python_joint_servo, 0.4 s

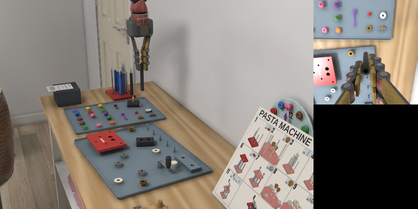R joints 17 27 24 71 0 57 84, 684 -197 261, 1 -1 -100, 98 -18 1, 13. Torso joints 311. Base. Camera -209 -1566 745, 53 76 -37, 81 -58 -1
arm.servo_j([0.292, 0.473, 0.423, 1.241, -0.005, 0.991, 1.462])
arm.gripper.move(0.013)
torso.move(0.311)
base.move(0.000, 0.000, 0.000)

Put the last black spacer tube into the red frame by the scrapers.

arm.servo_j([0.145, 0.447, 0.408, 1.245, 0.000, 1.030, 1.606])
arm.gripper.move(0.009)
